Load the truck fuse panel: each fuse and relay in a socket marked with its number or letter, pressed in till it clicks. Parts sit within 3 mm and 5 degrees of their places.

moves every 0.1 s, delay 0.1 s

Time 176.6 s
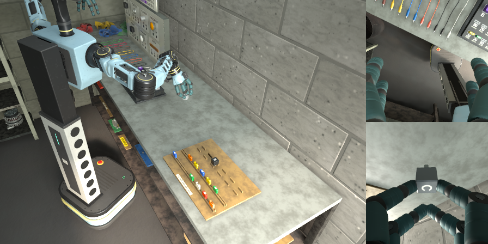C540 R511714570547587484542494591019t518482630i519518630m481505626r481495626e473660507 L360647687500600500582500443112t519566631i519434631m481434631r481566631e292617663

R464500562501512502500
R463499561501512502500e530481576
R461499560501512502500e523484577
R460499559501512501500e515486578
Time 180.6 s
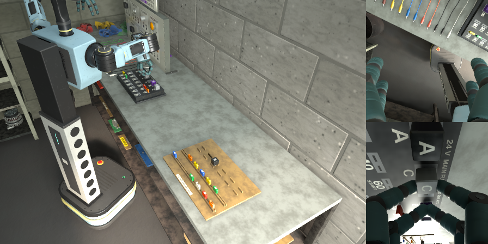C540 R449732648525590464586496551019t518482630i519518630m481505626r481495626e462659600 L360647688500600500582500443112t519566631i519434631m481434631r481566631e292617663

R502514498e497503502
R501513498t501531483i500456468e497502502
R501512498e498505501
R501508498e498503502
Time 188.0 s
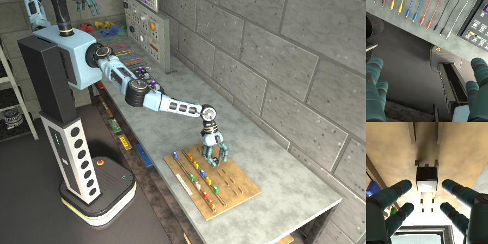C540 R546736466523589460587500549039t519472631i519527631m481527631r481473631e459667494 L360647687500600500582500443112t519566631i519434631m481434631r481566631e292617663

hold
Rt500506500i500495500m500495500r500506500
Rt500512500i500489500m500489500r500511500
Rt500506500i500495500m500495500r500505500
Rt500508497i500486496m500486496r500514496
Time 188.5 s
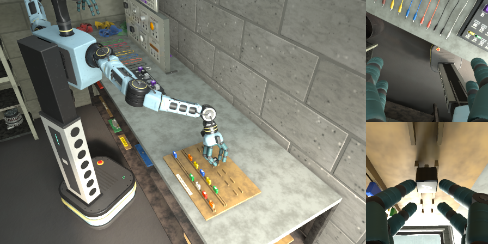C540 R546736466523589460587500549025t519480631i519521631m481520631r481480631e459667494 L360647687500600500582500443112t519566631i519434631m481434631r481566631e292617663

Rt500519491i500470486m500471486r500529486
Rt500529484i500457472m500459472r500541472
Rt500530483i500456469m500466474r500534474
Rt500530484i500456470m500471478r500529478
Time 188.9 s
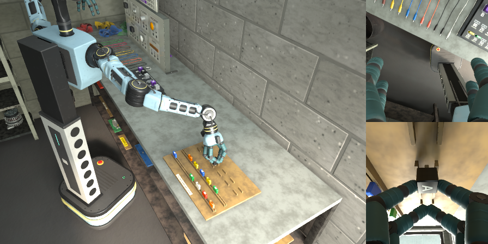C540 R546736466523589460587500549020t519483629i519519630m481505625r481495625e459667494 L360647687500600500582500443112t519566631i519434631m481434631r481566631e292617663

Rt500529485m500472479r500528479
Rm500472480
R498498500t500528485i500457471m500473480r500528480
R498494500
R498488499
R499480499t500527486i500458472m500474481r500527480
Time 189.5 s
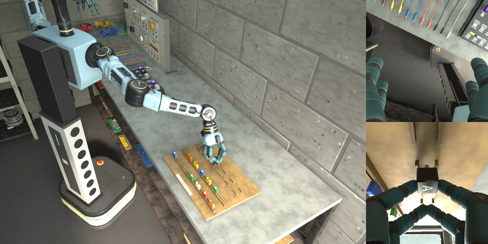C540 R545735465523589460587500549019t519483629i519519630m481505625r481495626e458667493 L360647687500600500582500443112t519566631i519434631m481434631r481566631e292617663

R499475500i500458473
R499474500t500527487i500459473r500526481
R499477500m500474482
R498484499t500526487i500459474m500475482
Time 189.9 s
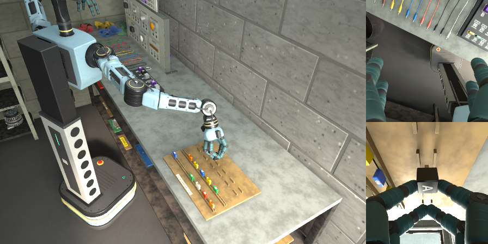C540 R545727465523589460587499549020t519483629i519519630m481505626r481495626e457665492 L360647687500600500582500443112t519566631i519434631m481434631r481566631e292617663

R499492500
Rt500526488i500460475m500475483r500525483
hold
hold
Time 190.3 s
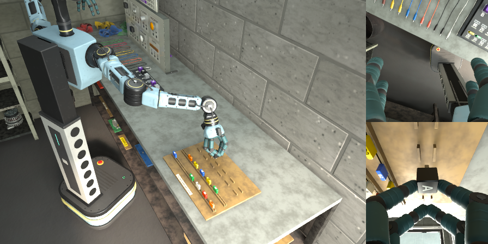C540 R546725465523589460587500549020t519483629i519519630m481505626r481495626e457665492 L360647687500600500582500443112t519566631i519434631m481434631r481566631e292617663

Rt500525488i500461476m500476484r500524483
R497495502t500528485i500457470m500472478r500528478
R495488507t500529484i500455468m500471477r500529476
R490483516t500530484r500530476e490501493
R483482529m500471476
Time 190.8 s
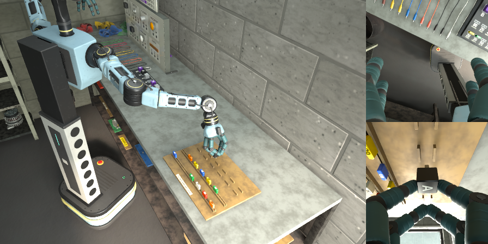C540 R545723467523589460587499549019t519483629i519519630m481505626r481495626e455664491 L360647687500600500582500443112t519566631i519434631m481434631r481566631e292617663

R477486542
R471491552
R468495559e485502492
R467498562e488502494
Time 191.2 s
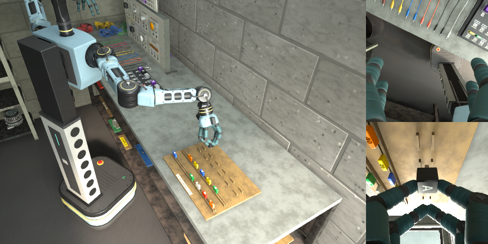C540 R538719481524588460587499550019t519483630i519519630m481505626r481495626e449665487 L360647687500600500582500443112t519566631i519434631m481434631r481566631e292617663

R466499563e493504497
R466500563
R465499564
R466500564
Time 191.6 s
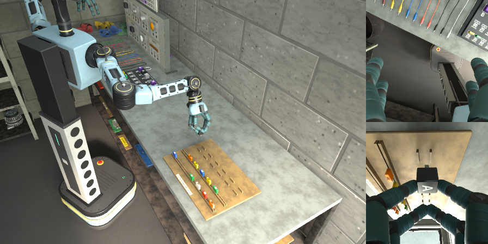C540 R527718502524588460587499550019t519483630i519519630m481505626r481495626e447665486 L360647687500600500582500443112t519566631i519434631m481434631r481566631e292617663

R466500564e512502506
R466500564502500501500
R466500564
R465500563
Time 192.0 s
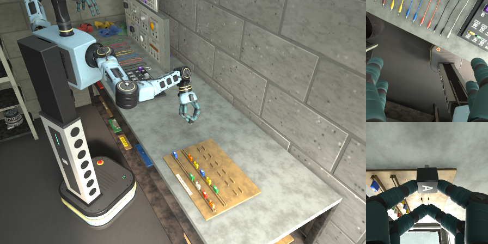C540 R515718523524588460587499550019t519483630i519519630m481505626r481495626e452665489 L360647687500600500582500443112t519566631i519434631m481434631r481566631e292617663

R465500563
R465499563
R466500564
R466500564
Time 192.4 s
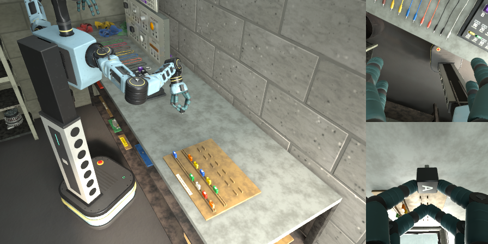C540 R504718544524589461587499550019t519483630i519519630m481505626r481495626e463663497 L360647687500600500582500443112t519566631i519434631m481434631r481566631e292617663

R466500564
R465500563
R465500563501500500500
R465500563e533483565 Le500500500
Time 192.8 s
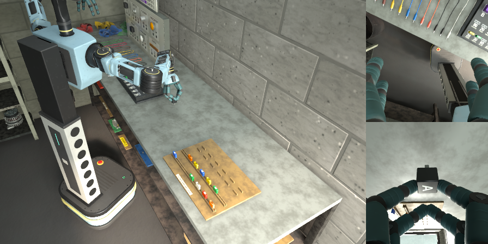C540 R493719565524589460587499550019t519483630i519519630m481505626r481495626e477658514 L360647687500600500582500443112t519566631i519434631m481434631r481566631e292617663

R465499563
R466499563
R466499563
R466500564
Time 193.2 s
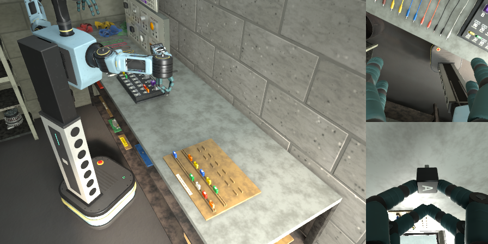C540 R482718586524589461587498550019t519483630i519519630m481505626r481495626e485653538 L360647688500600500582500443112t519566631i519434631m481434631r481566631e292617663

R465500564e500491576
R465500564502500501500e493494575
R465500564e487496572
R466500563e482500568
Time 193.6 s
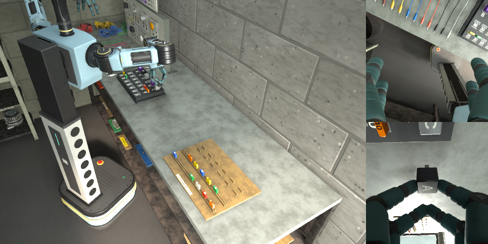C540 R471719608524589461587499550019t519483630i519519630m481505626r481495626e484651563 L360647688500600500582500443112t519566631i519434631m481434631r481566631e292617663

R468501559t500529484i500455466e478503563
R470501554e476503555
R474503546
R479504538
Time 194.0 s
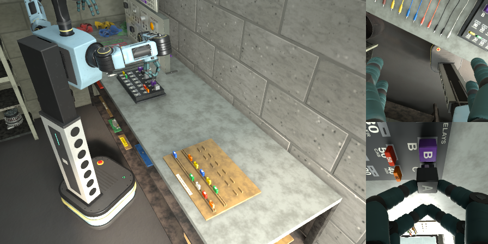C540 R460719627524589461587499550019t519483629i519518630m481505626r481495626e476652582 L360647688500600500582500443112t519566631i519434631m481434631r481566631e292618663

R484506528
R490507519
R494506510
hold
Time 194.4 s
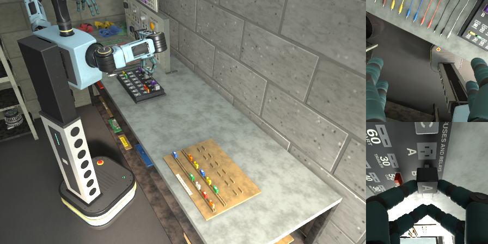C540 R455721637523589461587499550019t519483629i519518630m481505626r481495626e471654589 L360647688500600500582500443112t519566631i519434631m481434631r481566631e292618663

hold
R500500499
R500500499501499500500
hold
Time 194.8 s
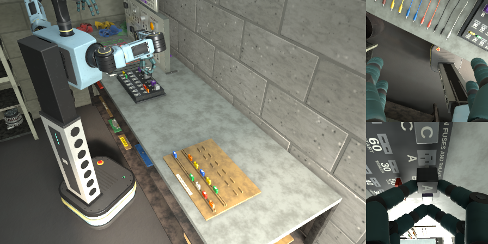C540 R455722637524589462587498550019t519483629i519518630m481505626r481495626e471654590 L360647688500600500582500443112t519566631i519434631m481434631r481566631e292618663

hold
R500506498
R501513498
R501517498
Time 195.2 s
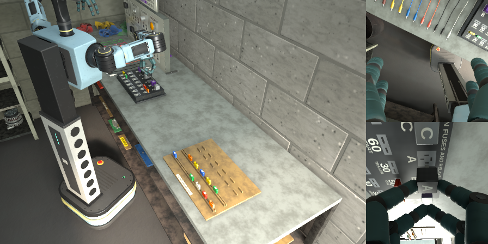C540 R455723637524590462586498550019t519483629i519518630m481505626r481495626e471655590 L360647688500600500582500443112t519566631i519434631m481434631r481566631e292618663

R501517498
R500513498
R500509498
R500507499501500500500
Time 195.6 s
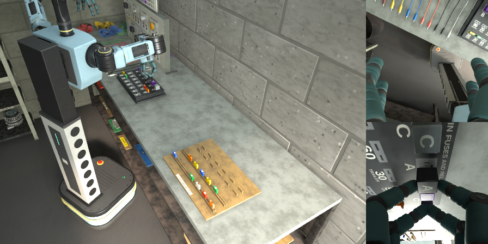C540 R455728637524590462586498550019t519483629i519518630m481505626r481495626e471657590 L360647688500600500582500443112t519566631i519434631m481434631r481566631e292618663

R500507499
R500508499
R500509498
hold
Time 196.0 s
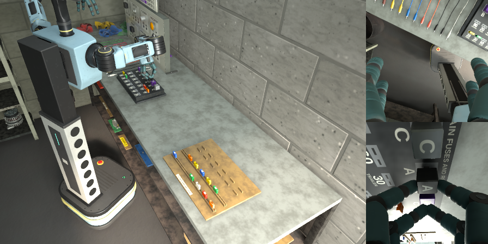C540 R455731637524590463586498550019t518483629i519518630m481505626r481495626e471658590 L360647688500600500582500443112t519566631i519434631m481434631r481566631e292618663

hold
hold
R501507498
R501510498
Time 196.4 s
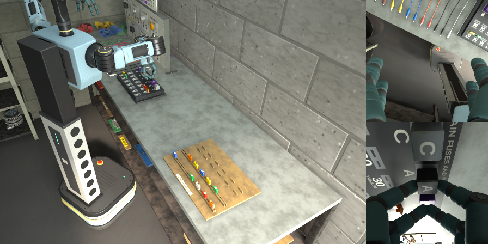C540 R455731637524590464586497550019t518483629i519518630m481505626r481495626e471659590 L360647688500600500582500443112t519566631i519434631m481434631r481566631e292618663

R501513498
R501515497t500530483i500456469
R501513498
hold
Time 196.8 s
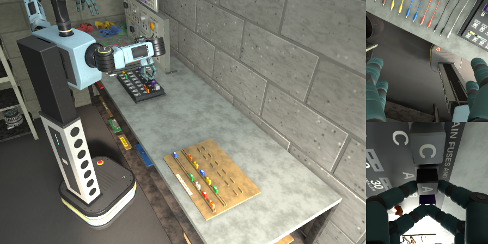C540 R455733637524590464586497550019t518483629i519519630m481505626r481495626e471660590 L359647687500600500582500443112t519566631i519434631m481434631r481566631e292617663

R501507499
R500503499
R500499500
R500497500
